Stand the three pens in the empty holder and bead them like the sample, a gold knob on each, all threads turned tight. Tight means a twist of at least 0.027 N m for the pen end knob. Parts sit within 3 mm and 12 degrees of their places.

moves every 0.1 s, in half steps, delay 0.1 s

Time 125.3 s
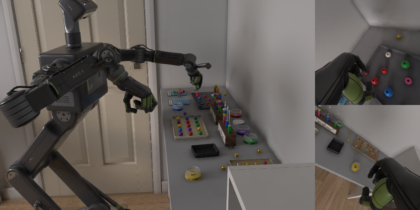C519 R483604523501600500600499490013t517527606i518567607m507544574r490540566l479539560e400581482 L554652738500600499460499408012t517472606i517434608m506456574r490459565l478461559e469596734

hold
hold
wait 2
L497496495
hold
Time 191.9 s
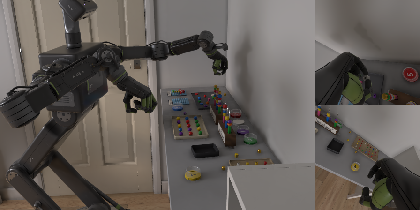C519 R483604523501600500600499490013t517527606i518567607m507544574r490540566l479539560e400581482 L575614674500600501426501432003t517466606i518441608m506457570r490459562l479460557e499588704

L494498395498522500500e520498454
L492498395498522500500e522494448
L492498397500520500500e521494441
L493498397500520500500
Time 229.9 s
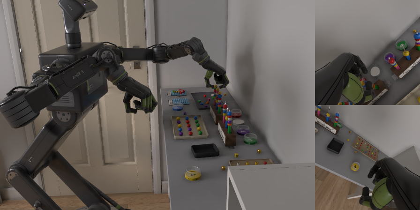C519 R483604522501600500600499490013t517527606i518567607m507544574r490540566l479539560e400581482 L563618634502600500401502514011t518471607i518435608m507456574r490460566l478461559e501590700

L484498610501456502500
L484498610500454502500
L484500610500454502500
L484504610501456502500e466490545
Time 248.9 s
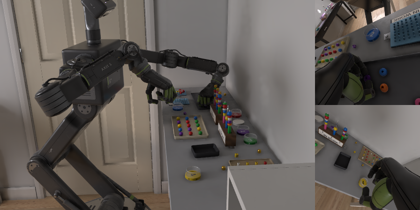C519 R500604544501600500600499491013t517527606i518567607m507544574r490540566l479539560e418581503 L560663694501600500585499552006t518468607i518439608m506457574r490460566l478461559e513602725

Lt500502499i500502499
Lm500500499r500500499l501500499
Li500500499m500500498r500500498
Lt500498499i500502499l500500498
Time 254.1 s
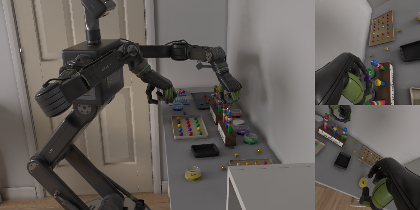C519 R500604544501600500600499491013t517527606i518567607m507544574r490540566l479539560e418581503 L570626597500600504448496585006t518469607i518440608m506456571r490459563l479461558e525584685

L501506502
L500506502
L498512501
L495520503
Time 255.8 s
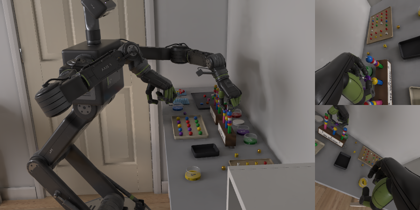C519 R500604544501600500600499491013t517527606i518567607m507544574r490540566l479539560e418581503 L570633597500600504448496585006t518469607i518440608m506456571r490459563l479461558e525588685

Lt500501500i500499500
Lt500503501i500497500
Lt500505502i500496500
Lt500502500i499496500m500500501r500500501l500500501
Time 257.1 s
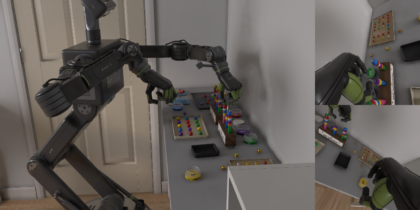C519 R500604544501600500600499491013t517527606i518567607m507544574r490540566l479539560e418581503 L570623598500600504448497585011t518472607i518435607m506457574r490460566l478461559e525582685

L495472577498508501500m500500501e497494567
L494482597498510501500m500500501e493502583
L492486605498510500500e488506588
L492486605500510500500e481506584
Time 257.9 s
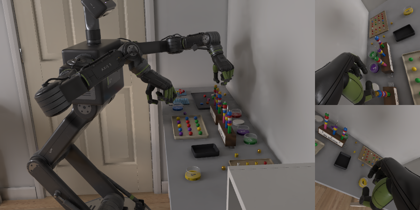C519 R500604544501600500600499491013t517527606i518567607m507544574r490540566l479539560e418581503 L568613636501600503459498591010t518470606i518436608m506457575r490460566l478461559e519582719

L493488606500510502500e463502565
L493488606500510502500
L493488601500508500500
L492488597500508500500
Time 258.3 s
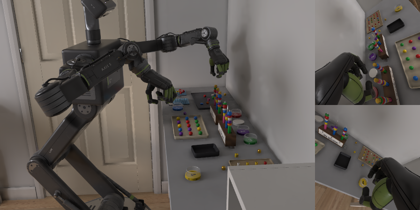C519 R500604544501600500600499491013t517527606i518567607m507544574r490540566l479539560e418581503 L567611659501600502466498594010t518470606i518436608m506457575r490460566l478461559e511582734

L493492577500508500500
L496496555500506500500
L496506538500504500500
L496522532500504500500
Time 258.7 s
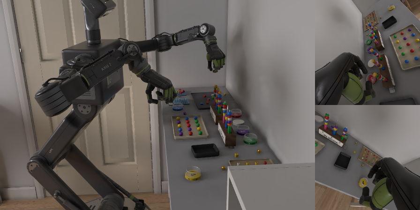C519 R500604544501600500600499491013t517527606i518567607m507544574r490540566l479539560e418581503 L566610676501600501472499596010t518470606i518436608m506457575r490460566l478461559e504583743

L496542538500506500500
L496560547500508500500
L494576554500508500500
L493584558500508500500e476514521
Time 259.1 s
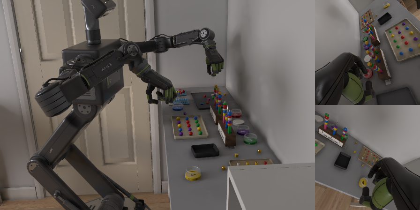C519 R500604544501600500600499491013t517527606i518567607m507544574r490540566l479539560e418581503 L566619685501600501476499597010t518470606i518436608m506457575r490460566l478461559e500586746

L495584559500510500500e480516515
L495584559500510500500e483524510
L494580554500510500500e486522507
L494572548500508500500e491518504
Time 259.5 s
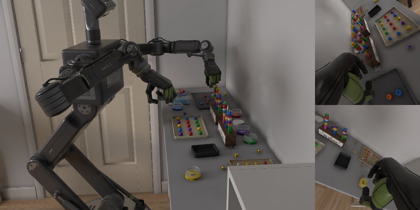C519 R501604544501600500600499491013t517527606i518567607m507544574r490540566l479539560e418581503 L565638698500600501484500599010t518470606i518436608m506457575r490460566l478461559e495591750

L495554536500506500500e496514501
L496536524500504500500
L497516512
L499504504
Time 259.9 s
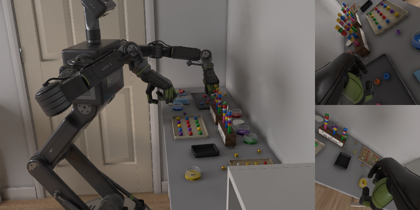C519 R501604544501600500600500491013t517527606i518567607m507544574r490540566l479539560e418581503 L564651706500600500488500599010t518470606i518436608m506457575r490460566l478461559e494594750

hold
hold
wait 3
L499496498
hold
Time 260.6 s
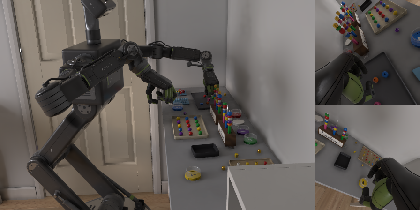C519 R501604544501600500600499491013t517527606i518567607m507544574r490540566l479539560e418581503 L565652706500600500489500599010t518470606i518436608m506457575r490460566l478461559e494594750

hold
hold
L496514499
L494530499
L494540499
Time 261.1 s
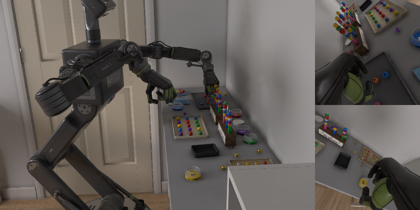C519 R501604544501600500600499491013t517527606i518567607m507544574r490540566l479539560e418581503 L565653706500600500489500599010t518470606i518436608m506457575r490460566l478461559e494595750

L496540499
L496532499
L498522500
hold
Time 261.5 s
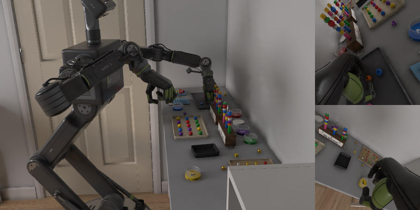C519 R501604544501600500600499491013t517527606i518567607m507544574r490540566l479539560e418581503 L564662706500600500489500599010t518470606i518436608m506457575r490460566l478461559e494598749

L498500500
Lt499496500i500505500
hold
Lt500496500i501505500
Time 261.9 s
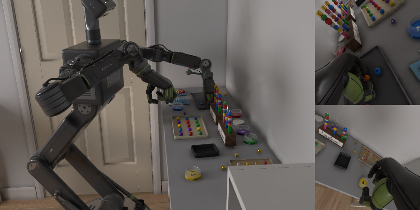C519 R501604544501600500600499491013t517527606i518567607m507544574r490540566l479539560e418581503 L564663706500600500489500599008t518470606i518437608m506457575r490460566l478461559e494599749

Lt500499500i500501500
Lt500501500i500501499m500500498r500500499
Lm500500497r500499498l501500499
Lt500499499i500502499l501500498
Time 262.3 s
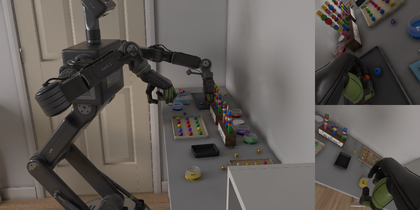C519 R501604544501600500600499491013t517527606i518567607m507544574r490540566l479539560e418581503 L564663706500600500489500599005t517468606i518440608m506456574r490460566l478461559e494598749

Lt501498499m500500498r500499498
hold
L498496500m500500499l500500499
L498486500
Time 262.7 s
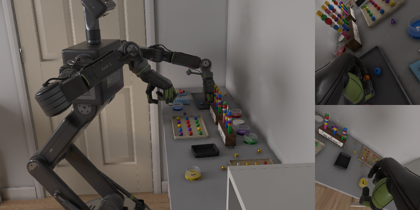C519 R501604544501600500600499491013t517527606i518567607m507544574r490540566l479539560e418581503 L564663706500600500489500599004t518467606i518441607m506456571r491459563l479461557e494598749

L498474500
L498456500
L499438496
L500422485500498500500
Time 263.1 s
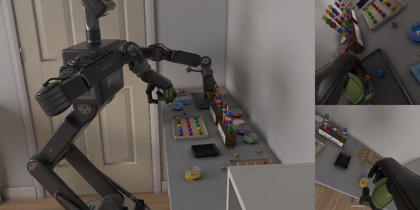C519 R501604544501600500600500491013t517527606i518567607m507544574r490540566l479539560e418581503 L564658706500600500489500599004t518467606i518441608m506456571r491459563l479460557e494597750

L499408473500496500500e503466505
L500404459502494500500
L502406445502490500500
L502410436500490500500
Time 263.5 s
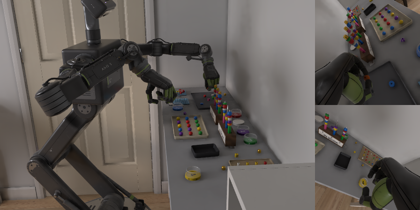C519 R501604544501600500600499491013t517527606i518567607m507544574r490540566l479539560e418581503 L564639700500600501486499599004t518467606i518441608m506456571r491459563l479460557e494590751

L502412435500490500500
L504424429502488500500
L504432419500488500500
L503452408500490500500
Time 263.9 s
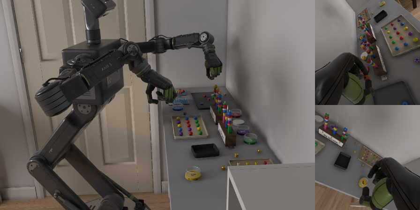C519 R500604544501600500600500491013t517527606i518567607m507544574r490540566l479539560e418581503 L565621686500600502477498597004t518467606i518441608m506456571r491459563l479460557e499586747

L505470400500490500500e542482457
L506486396502490500500e544484449
L505492394500488500500
L505498394500488500500
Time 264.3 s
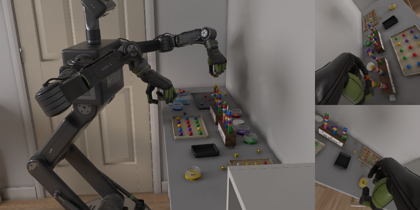C519 R501604544501600500600500491013t517527606i518567607m507544574r490540566l479539560e418582503 L566614664500600503469497595004t518467606i518441608m506456571r491459563l479460557e509583737

L504498396500490500500
L504500396500490500500
L506502396500490500500
L506506396502490499500e531490419
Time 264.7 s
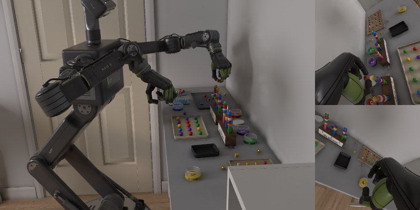C519 R501604544501600500600499491013t517527606i518567607m507544574r490540566l479539560e418582503 L567614640499600504461496592004t518467606i518441608m506456571r491459563l479460557e518582722

L506510396502490499500e529490412
L506514398500490500500e520494414
L505518400500490500500
L505518408500490498500
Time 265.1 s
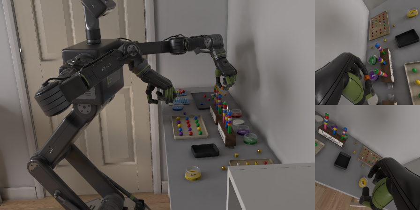C519 R500604544501600500600499491013t517527606i518567607m507544574r490540566l479539560e418581503 L569616617498600505454495589004t518467606i518441608m506456571r491459563l479460557e524580702

L504518420500492498500
L502516445500494500500
L501508465498496500500
L500502485
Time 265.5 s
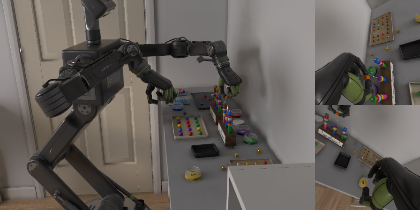C519 R500604544501600500600499491013t517527606i518567607m507544574r490540566l479539560e418582503 L570621599498600506449494586004t518467606i518441608m506456571r491459563l479460557e525581685

hold
L499498504
hold
hold
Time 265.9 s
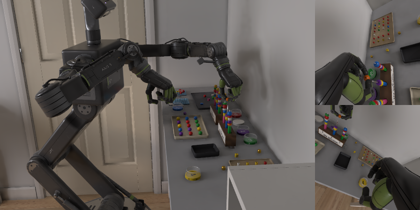C519 R500604544501600500600499491013t517527606i518567607m507544574r490540566l479539560e418582503 L570621597498600505448495585004t518467606i518441608m506456571r491459563l479460557e525581683

hold
L499498504
L499498506
hold
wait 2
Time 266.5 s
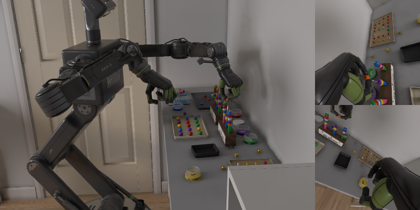C519 R500604544501600500600499491013t517527606i518567607m507544574r490540566l479539560e418582503 L570621597498600505448495585004t518467606i518441608m506456571r491459563l479460557e525582684

L497506503
L497512505
L497516505
L497514503
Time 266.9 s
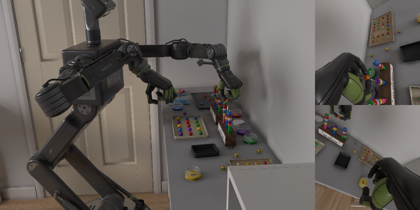C519 R500604544501600500600499491013t517527606i518567607m507544574r490540566l479539560e418582503 L570623598498600505448495585004t518467606i518441608m506456571r491459563l479460557e525582684

L497510503
L500508502
L501506502
L504506501
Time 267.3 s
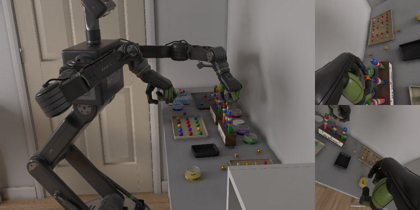C519 R500604544501600500600499491013t517527606i518567607m507544574r490540566l479539560e418582503 L570626598498600505448495585004t518467606i518441608m506456571r491459563l479460557e525584685

L501506502
L500506502
L497512503
L497520503
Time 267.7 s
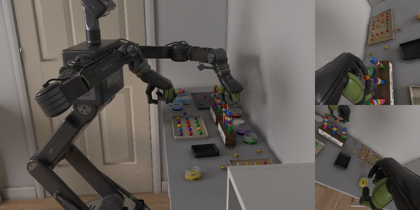C519 R500604544501600500600499491013t517527606i518567607m507544574r490540566l479539560e418582503 L570628598498600505448495585004t518467606i518441608m506456571r491459563l479460557e525585684

L498522501e501502496
L498520501e501500496
L497510503e500504500
L497502503e501506496
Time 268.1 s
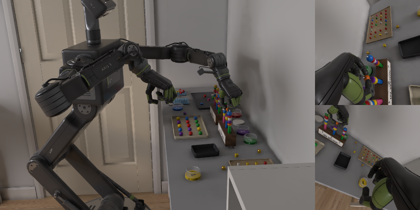C519 R500604544501600500600499491013t517527606i518567607m507544574r490540566l479539560e418581503 L570633598498600505448495585004t518467606i518441608m506456571r491459563l479460557e525586685

hold
hold
Lt499500500
Li500501500
